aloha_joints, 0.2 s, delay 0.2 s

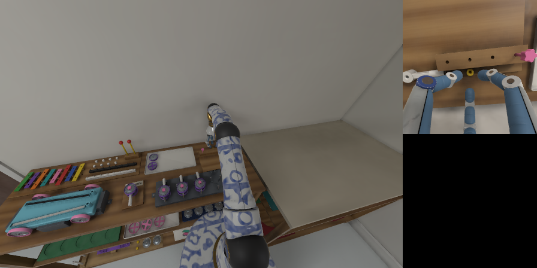R joints 8 60 -1 50 0 81 -64, 628 -87 826, -20 1 -98, 56 82 -10, 32, tips 0 -24 146, 21 12 146, -21 12 146. Torso joints 454. Base. Camera 22 132 1486, 73 -17 -66, -22 -98 0
[0.137, 1.048, -0.019, 0.879, 0.000, 1.418, -1.114, 0.23, 0.000, -0.024, 0.146, 0.021, 0.012, 0.146, -0.021, 0.012, 0.146, 0.454, 0.000, 0.000, 0.000]

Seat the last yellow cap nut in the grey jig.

[0.138, 1.069, -0.018, 0.889, 0.000, 1.387, -1.113, 0.17, 0.000, -0.020, 0.147, 0.017, 0.010, 0.146, -0.018, 0.010, 0.147, 0.454, 0.000, 0.000, 0.000]
